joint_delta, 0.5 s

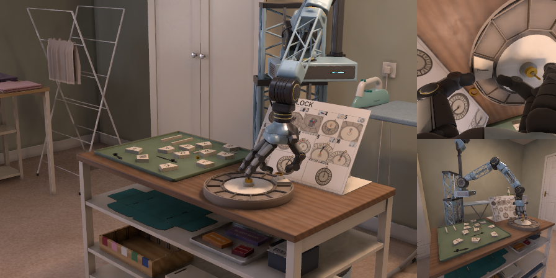R joints 0 60 -25 86 30 40 43, 785 -214 67, 0 -4 -100, 19 -98 4, 42, tips 0 -35 157, 30 119 161, 0 31 159, -30 119 161. Torso joints 627. Base. Camera 2711 -592 708, -96 7 -26, 7 100 0

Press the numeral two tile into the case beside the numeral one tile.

R597443532595474442340503t500500501i500504496m500502501r500505496 B500500500
